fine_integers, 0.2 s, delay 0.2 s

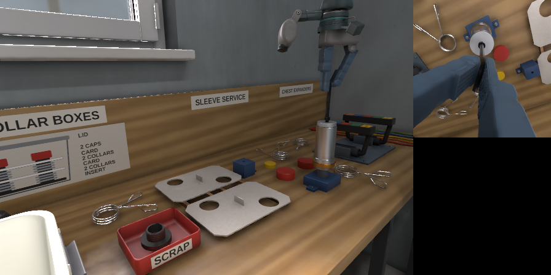R 459 -157 1055, 1 1 -100, 86 50 2, 5. Camera 360 553 1099, 55 -80 -25, -83 -56 -4
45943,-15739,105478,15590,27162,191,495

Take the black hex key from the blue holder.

45796,-15845,105209,18068,25579,167,0
